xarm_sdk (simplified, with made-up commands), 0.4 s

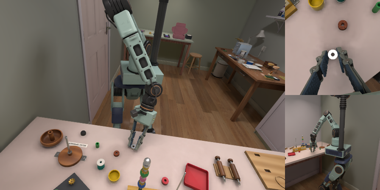R 484 -82 808, 31 -27 -91, -65 -76 0, 25. Base. Camera 915 -210 1389, -80 24 -55, 21 97 13
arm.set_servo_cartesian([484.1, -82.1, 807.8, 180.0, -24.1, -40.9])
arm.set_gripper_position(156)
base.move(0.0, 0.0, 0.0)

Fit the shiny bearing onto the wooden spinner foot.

arm.set_servo_cartesian([485.9, -112.5, 847.0, 179.9, -24.1, -43.7])
arm.set_gripper_position(121)
